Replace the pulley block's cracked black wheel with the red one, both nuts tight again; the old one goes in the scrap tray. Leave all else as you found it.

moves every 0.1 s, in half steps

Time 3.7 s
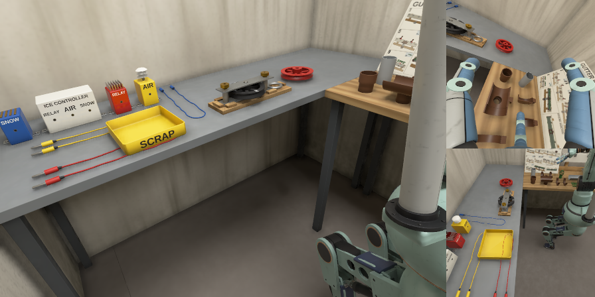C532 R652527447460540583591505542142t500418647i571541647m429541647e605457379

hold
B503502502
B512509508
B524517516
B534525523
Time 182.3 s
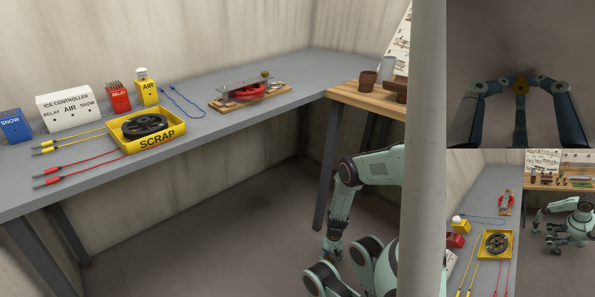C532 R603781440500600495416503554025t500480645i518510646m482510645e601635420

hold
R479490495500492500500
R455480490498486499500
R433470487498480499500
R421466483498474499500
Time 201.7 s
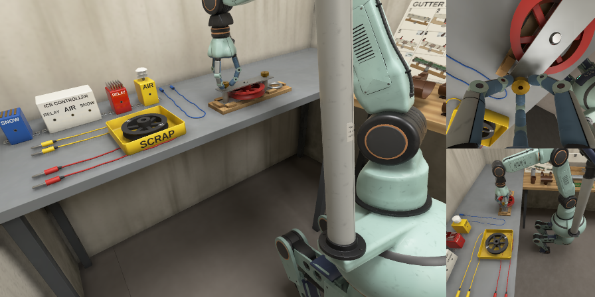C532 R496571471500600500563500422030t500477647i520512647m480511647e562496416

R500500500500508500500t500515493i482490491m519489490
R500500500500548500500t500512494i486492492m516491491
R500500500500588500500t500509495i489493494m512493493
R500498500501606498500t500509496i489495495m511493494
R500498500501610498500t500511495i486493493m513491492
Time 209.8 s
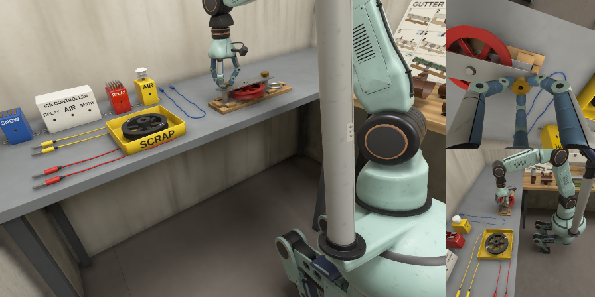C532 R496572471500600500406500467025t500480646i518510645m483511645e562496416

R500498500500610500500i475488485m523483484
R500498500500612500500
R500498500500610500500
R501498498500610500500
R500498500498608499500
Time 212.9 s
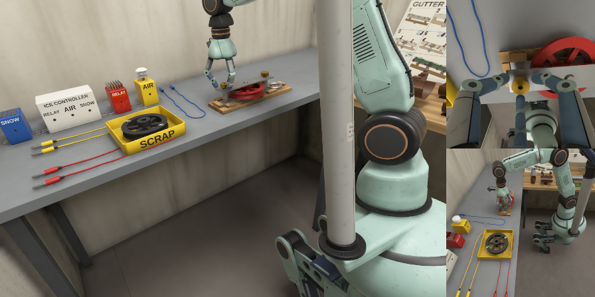C532 R496572471500600500600500509044t500470646i526515646m473515647e562496416

R500500500500390500500
R500500500500392500500
R500500500499390502500
R500500500499390502500
R500500500500390500500
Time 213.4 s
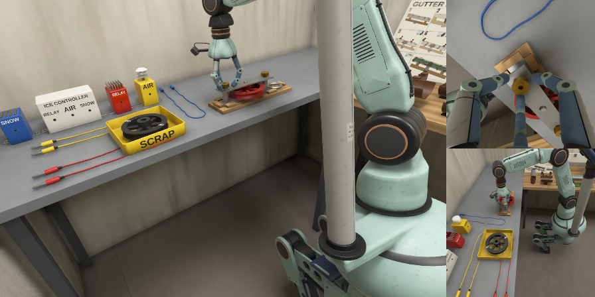C532 R496572471500600500552500585044t500470646i526515646m473515647e562496416

R500500500500388500500
R500500500499390502500
R500500500499392502500
R500500500500390500500
R500500500500390500500
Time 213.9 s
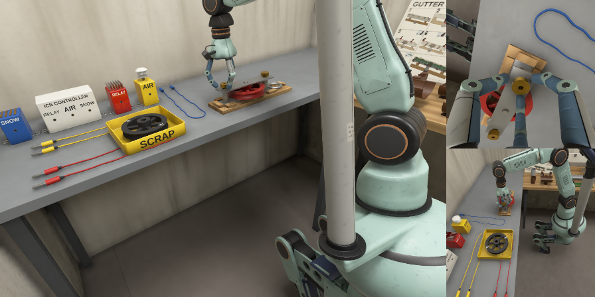C532 R496572471500600500444500583044t500470646i526515646m473515647e562496416

R500500500500390500500
R500500500500390500500
R500500500499390502500
R500500500499388502500
R500500500502390501500
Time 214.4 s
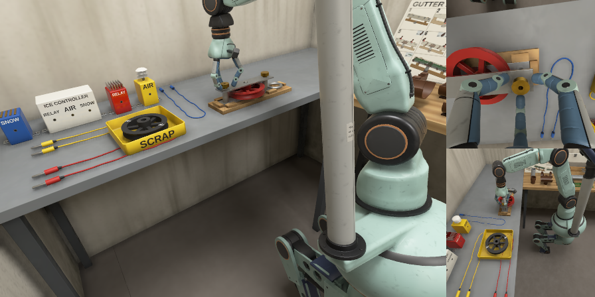C532 R496572471500600500400500503044t500470646i526515646m473515647e562496416

R500500500502390501500
R500500500500390500500
R500500500500390500500
R500500500500390500500
R500500500500392500500
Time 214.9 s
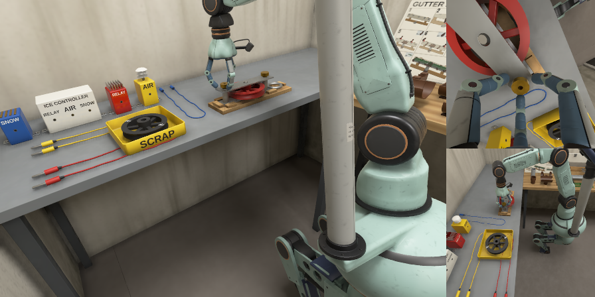C532 R496572471500600500456500410044t500470646i526515646m473515647e562496416

R500502500500390500500
R500500500500390500500t500505501i497498501m505498500
R500500500500392500500t500509501
R500500500499398502500t500504500i496497500m505497500
R500500500499436502500t500505500i495497500m505497500
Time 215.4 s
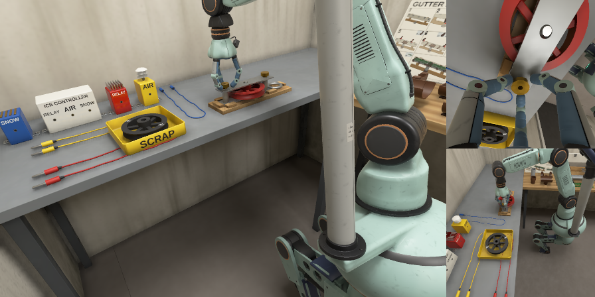C532 R496572471500600500546500411036t500476647i523514647m477513647e562496417

Rt500505498i494497498m505497498
Rt500516494i482490491m518490491
R500500500500508500500t500519491i479488487m521488487
R501500498500546500500i481488489m520488489
R501498498501588498500m519489489
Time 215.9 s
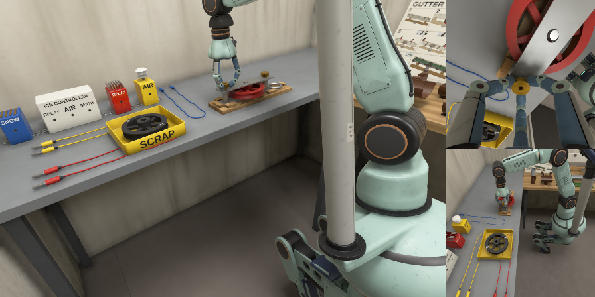C532 R496572471500600500550500413025t500480646i518510645m483511645e562496416

R501498498501608498500i480489489m518488489
R501498498500610500500i480490489
R501498498500610500500
R501498498500610500500
R501498498498610499500
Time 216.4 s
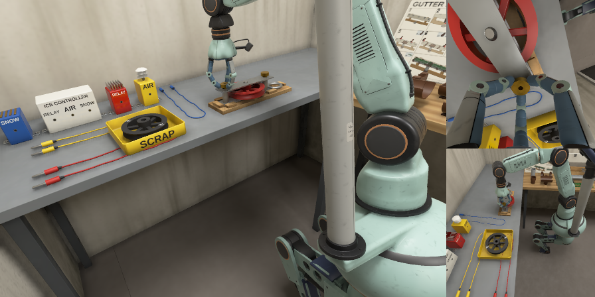C532 R496572471500600500451500413025t500480646i518510645m483511645e562496416

R500498500498610499500
R500498500500610500500
R500498500500608500500
R500498500500610500500m518487489
R500498500500610500500
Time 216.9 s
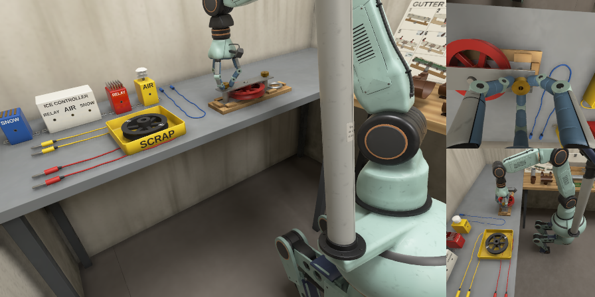C532 R496572471500600500400500498025t500480646i518510645m483511645e562496416

R500498500500610500500
R500498500500610500500
R500498500500610500500
R500498500500612500500
R500498500500610500500
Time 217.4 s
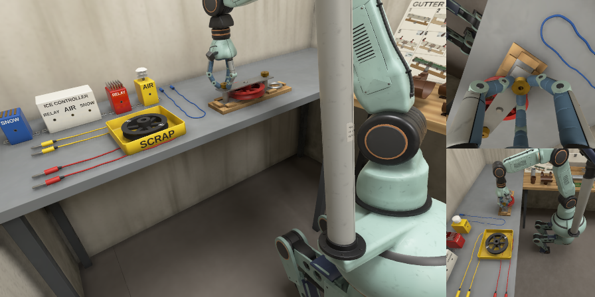C532 R496572471500600500439500580025t500480646i518510645m483511645e562496416

R500498500500610500500i480490489m517486489
R500498500500608500500
R500498500500610500500
R500498500500612500500
R500498500500612500500
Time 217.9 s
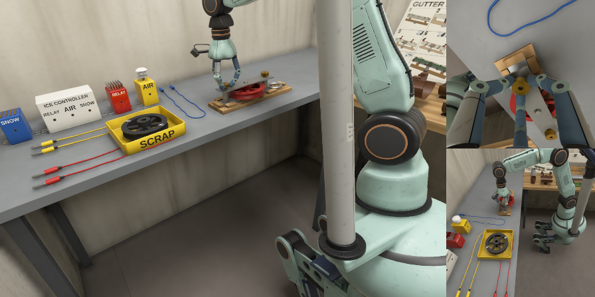C532 R496572471500600500538500592025t500480646i518510645m482510645e562496416

R500498500500610500500
R500498500500608500500
R500498500500608500500
R500498500500610500500
R500498500501612498500
